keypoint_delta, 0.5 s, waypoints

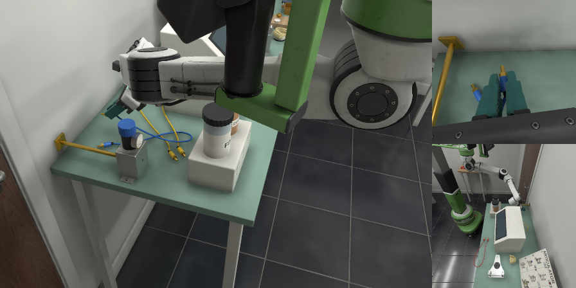R -284 700 911, -71 70 7, 10 0 99, 13. Base. Camera 1644, 3 67 74, 100 -4 0

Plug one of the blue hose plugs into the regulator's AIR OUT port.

R508491494501499516499499492 B500500500
